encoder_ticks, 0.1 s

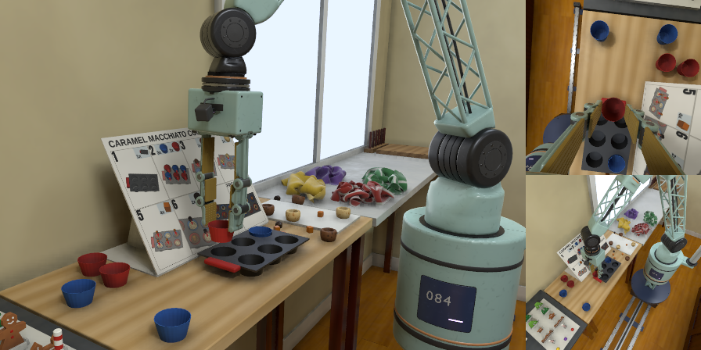R joints 36 22 119 1 37 -35, 533 -369 130, 2 -1 -100, -3 -100 1, 53. Torso joints 13. Base. Camera 1216 133 397, -84 -50 -21, -52 85 2
2463,2299,3404,2055,2472,1650,53,13,0,0,2048

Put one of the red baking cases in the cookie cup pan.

2484,2263,3471,2047,2458,1634,49,13,0,0,2048
